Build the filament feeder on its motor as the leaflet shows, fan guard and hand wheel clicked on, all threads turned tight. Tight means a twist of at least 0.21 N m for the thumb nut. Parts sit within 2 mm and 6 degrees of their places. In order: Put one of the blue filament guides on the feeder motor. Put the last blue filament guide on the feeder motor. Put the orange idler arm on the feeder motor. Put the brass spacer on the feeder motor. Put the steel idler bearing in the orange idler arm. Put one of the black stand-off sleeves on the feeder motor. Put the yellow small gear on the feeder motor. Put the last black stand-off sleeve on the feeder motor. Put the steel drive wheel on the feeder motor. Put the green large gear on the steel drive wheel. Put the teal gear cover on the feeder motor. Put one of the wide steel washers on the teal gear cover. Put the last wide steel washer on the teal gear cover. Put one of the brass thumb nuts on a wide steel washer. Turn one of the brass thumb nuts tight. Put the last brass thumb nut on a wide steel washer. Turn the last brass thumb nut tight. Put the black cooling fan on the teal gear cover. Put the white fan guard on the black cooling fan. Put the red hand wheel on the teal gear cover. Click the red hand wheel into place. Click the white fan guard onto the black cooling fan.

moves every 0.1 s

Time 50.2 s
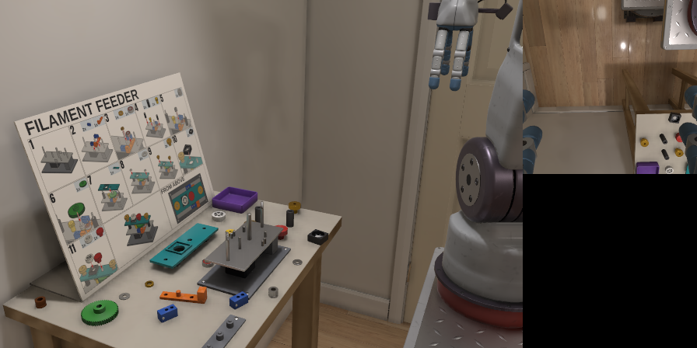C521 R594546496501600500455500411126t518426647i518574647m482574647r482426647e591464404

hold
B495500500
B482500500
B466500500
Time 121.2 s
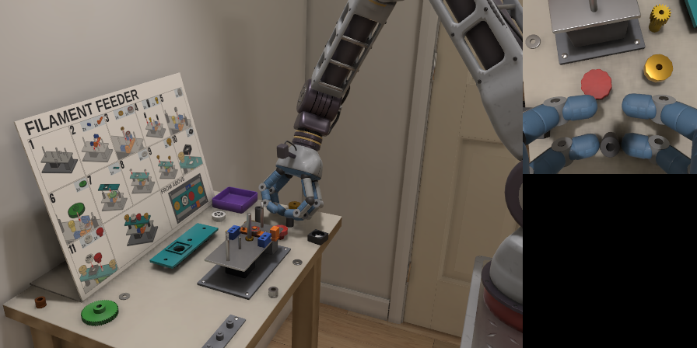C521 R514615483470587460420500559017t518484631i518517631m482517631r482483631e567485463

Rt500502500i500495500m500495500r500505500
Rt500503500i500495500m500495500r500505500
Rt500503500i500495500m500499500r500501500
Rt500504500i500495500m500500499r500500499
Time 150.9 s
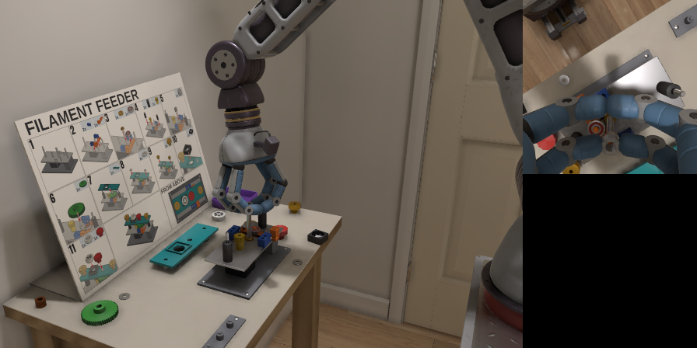C521 R499594447511598482417500445000t518492630i518505630m482514630r482486630e561475430

R500507500
R500508500
R500514500
R500520500
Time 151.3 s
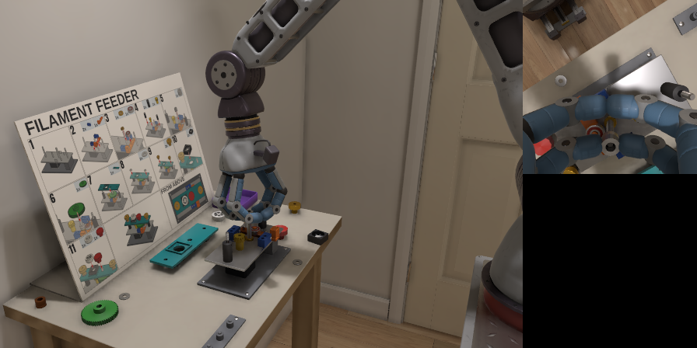C521 R499598447511598482417500445000t518492630i518505630m482514630r482486630e559476431

R500521500
R500517500
R500510500
hold
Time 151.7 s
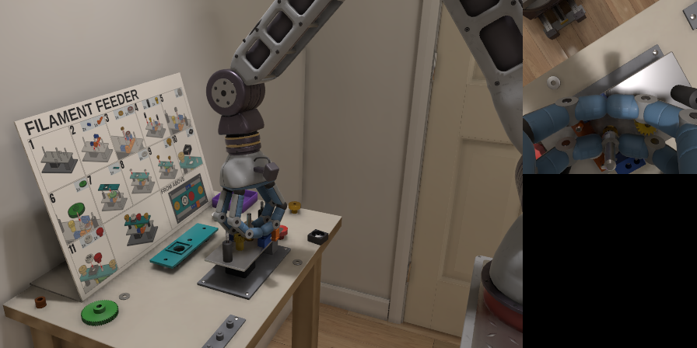C521 R499605447511598482417500445000t518492630i518505630m482514630r482486630e555479433

hold
hold
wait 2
Rt500498499i500502499m500499499r500501499
Rt500493500i500509500m500502500r500498500
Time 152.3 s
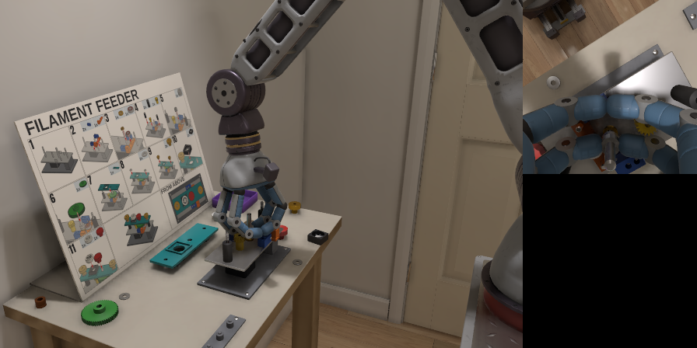C521 R499605447511598482417500445000t518490630i518506630m482514630r482486630e555479433

Rt500490501i500513500m500505500r500495500
Rt500492501i500512501
hold
hold
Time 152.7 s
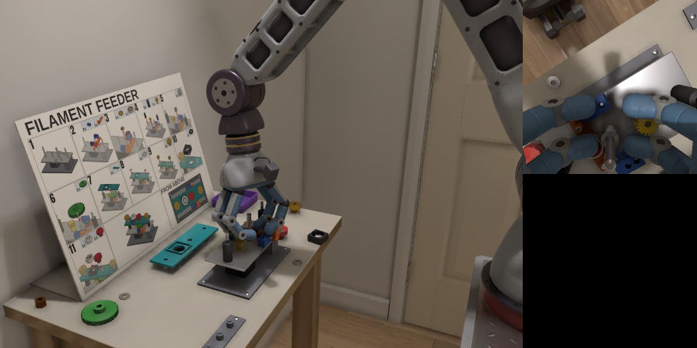C521 R499605447511598482417500445021t518481631i518518631m482519630r482481630e555479433

hold
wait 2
R500487500t500499500i500501500m500501500r500499500
R499473499t500497500i500503500m500503500r500497500
R495458496
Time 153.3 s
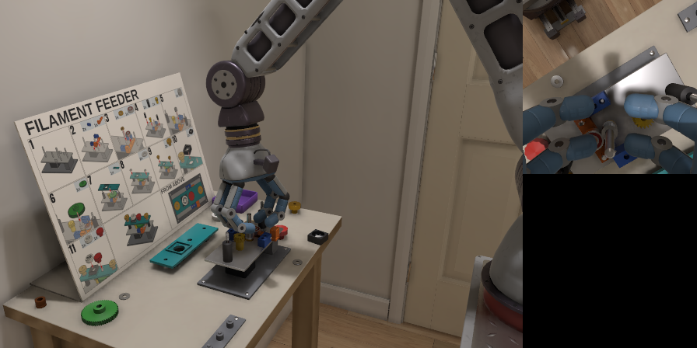C521 R498601447511598482417500445022t518481631i518519631m482519630r482481630e558477431

R487456491500502500500
R471473482501505500500
R457498473501508500500
R449517468501509500500
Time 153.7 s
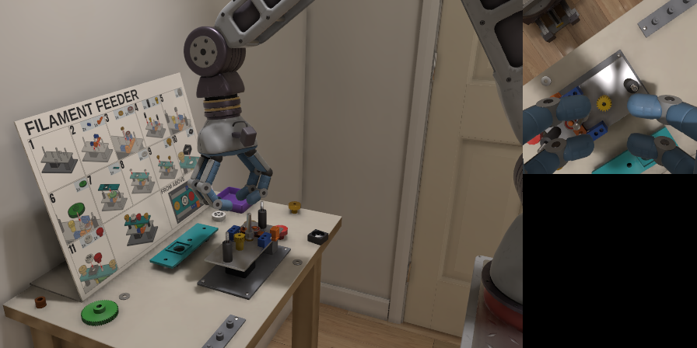C521 R488589441510598483413500450027t518478631i518521631m482522630r482478630e557476427

R449521468502509501500
R448524468502508501500
R449524468501508501500
R449524468501509501500
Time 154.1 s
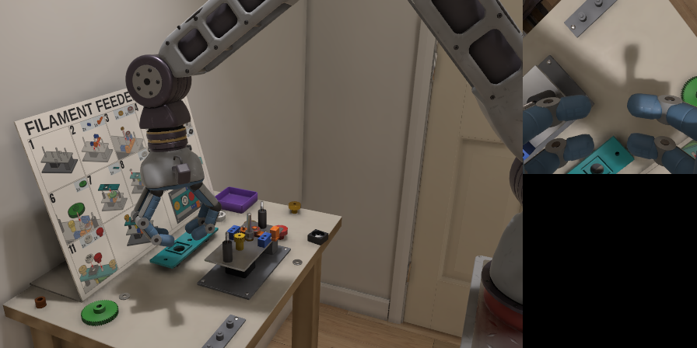C521 R469597429508598485409501459027t518478631i518522631m482522630r482478630e540487423

R450524468501509502500
R450523469502509502500
R453522472502508501500
R463517477501506501500
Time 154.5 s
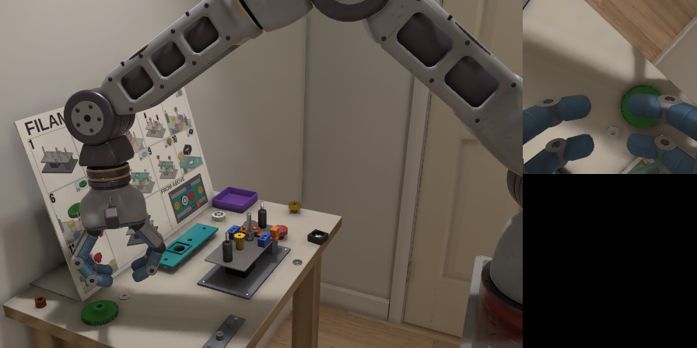C521 R446607415505599486404501473027t518478631i518522631m482522630r482478630e526501417

R474512484500504501500
R486505491500503501500
R495503497
hold
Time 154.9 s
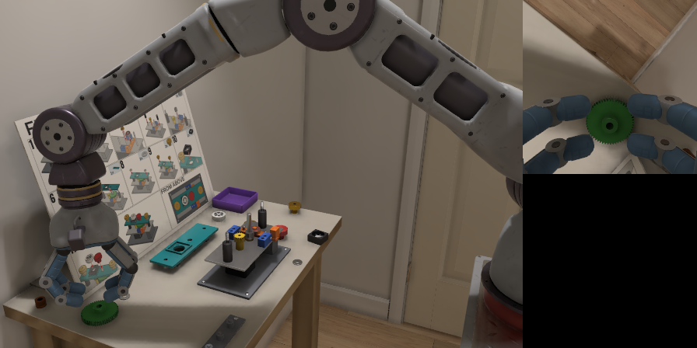C521 R439610411504599487403501477027t518478631i518522631m482522630r482478630e521507415

hold
R500511501
R500523502
R500526501
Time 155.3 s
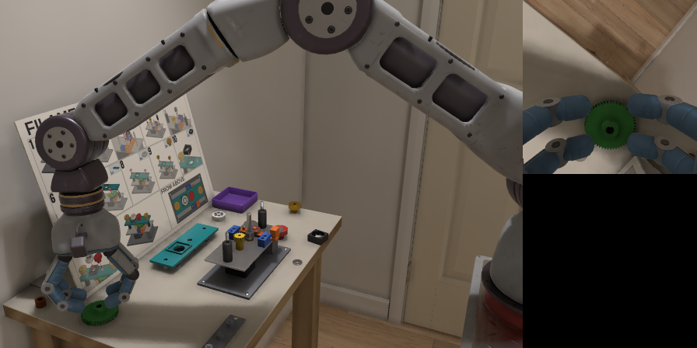C521 R439615411504599486403500477027t518478631i518522631m482522630r482478630e520509415

R501519501
R500510500
R500505500
hold
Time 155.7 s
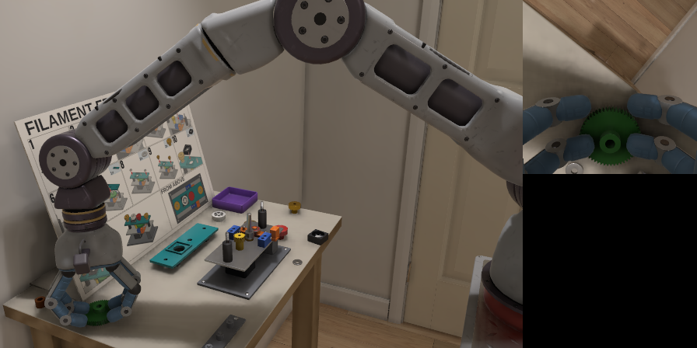C521 R439620411503599487403500477027t518478631i518522631m482521630r482479630e518511415

Rm500501501r500499501
Rt500503500i500498500m500499501r500501501
Rt500507500i500495500m500496501r500504501
R501503500t500505500i500495500
Rt500504500i500495500m500496501r500504501
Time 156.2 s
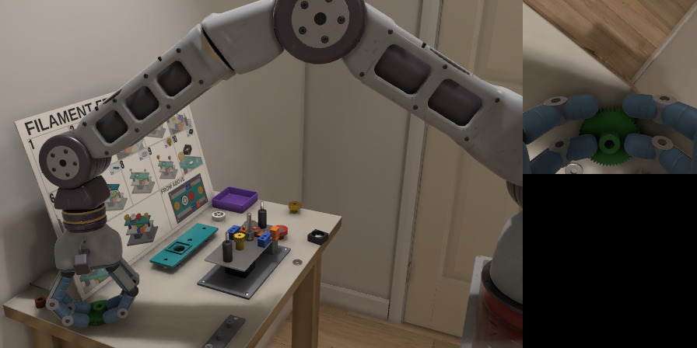C521 R438620411503599487403500477019t518484631i518518631m482519630r482481630e518511415

Rt500502500i500495500m500496501r500504501
Rt500502500i500495500m500496501r500499501
Rt500503500i500495500m500496501
Rt500503500i500495500m500499501
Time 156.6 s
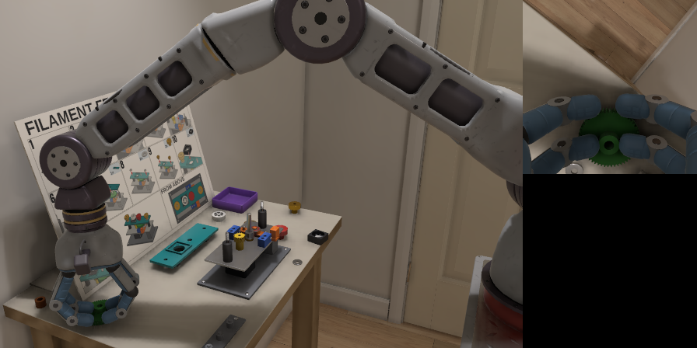C521 R439620411503599487403500477009t518487631i518512631m482514630r482483630e518511415

Rt500504500i500495500m500501501
Rt500504500i500495500m500502501
R500502500t500504500i500495500
Rt500504500i500496500
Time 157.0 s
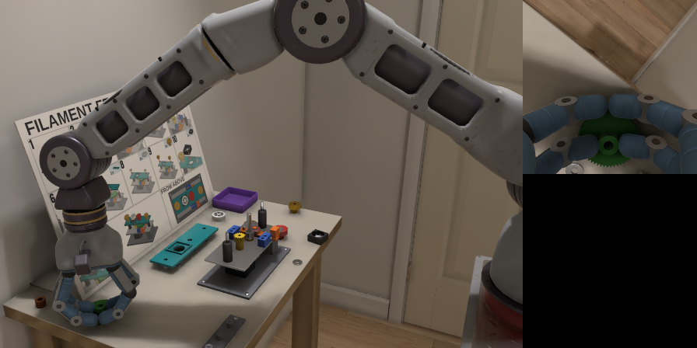C521 R439620411503599487403500477000t518491631i518507631m482515630r482483630e518511415

Rt500504500
hold
Rt500500498i500497498m500499500r500501500
Rt500500498i500495497m500498500r500502500
Rt500501498m500497500r500503500
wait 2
R506493504
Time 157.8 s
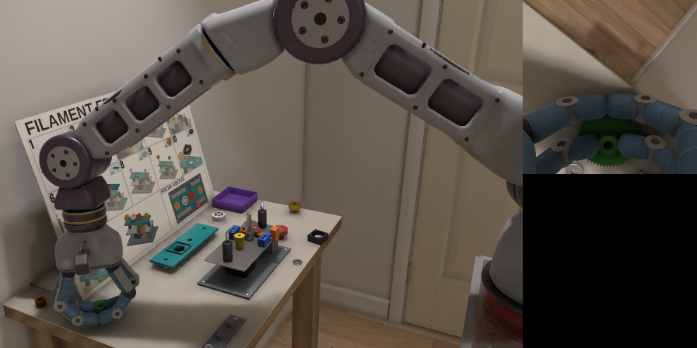C521 R439620411503599487403500477000t518492630i518505631m482514630r482483630e518511415

R513483508
R527475517500502501500
R539475525500504500500
R547475530500504500500
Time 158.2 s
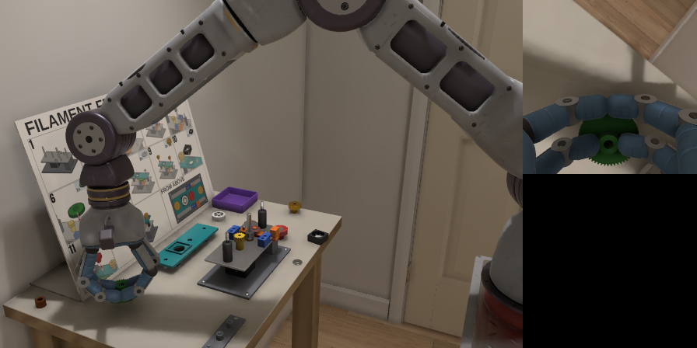C521 R449612418502599487402500480000t518492630i518505631m482514630r482483630e527500418

R548476532500504500500
R549475532500504500500
R550476532500504499500
R549476531500504499500
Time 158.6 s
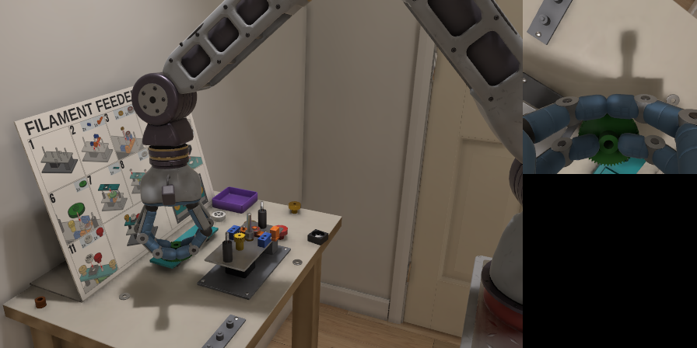C521 R469602430501599486401499485000t518492630i518505631m482514630r482483630e543485424

R549476531500505499500i500497498
R548477531500504499500
R546480529500504499500t500501499
R536489523500503499500
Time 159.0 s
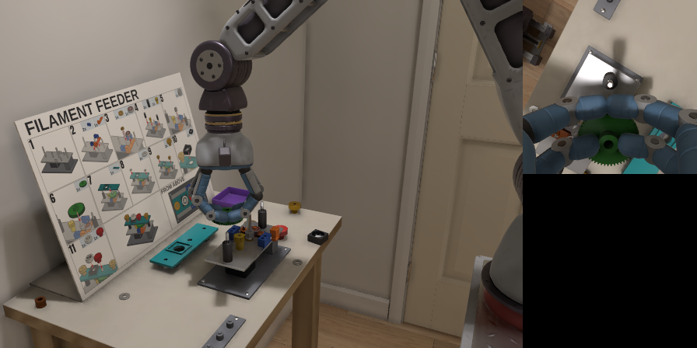C521 R487594441501599486400499490000t518492630i518504630m482514630r482483630e560474427

R525498516
R512502508501501499500
hold
R500500500
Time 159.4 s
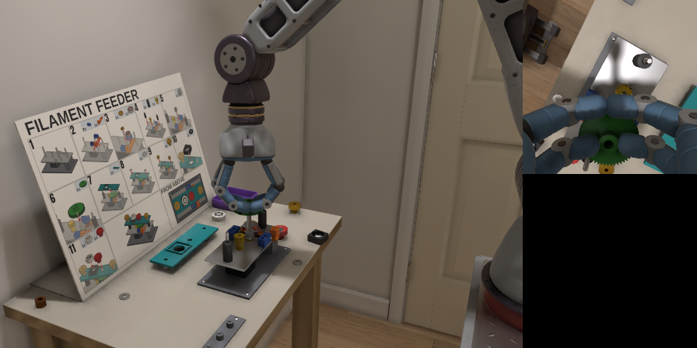C521 R496592447501599486400500494000t518492630i518504630m482514630r482483630e565473428

hold
hold
R500502499
R500504499
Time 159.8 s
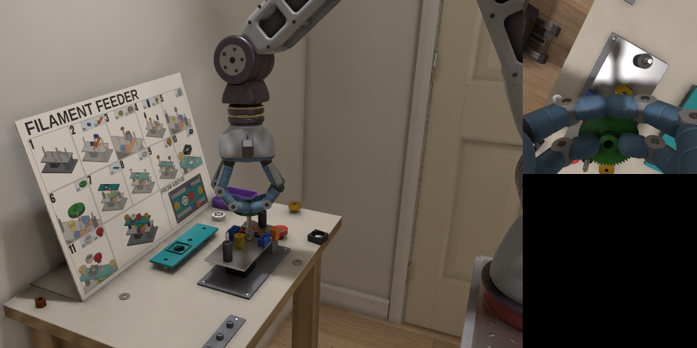C521 R496593447501599486400500493000t518492630i518504630m482514630r482483630e565473428

R500506499
R500508500
R500514500i500498499
R500520501
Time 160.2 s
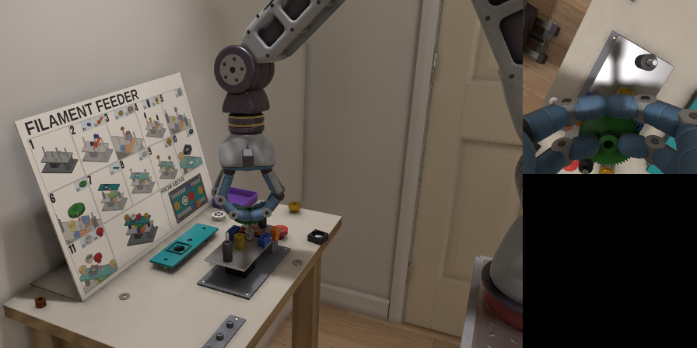C521 R496597447501599486400500493000t518492630i518504630m482514630r482483630e563474429

R500521500
R500517500
R500510500
hold
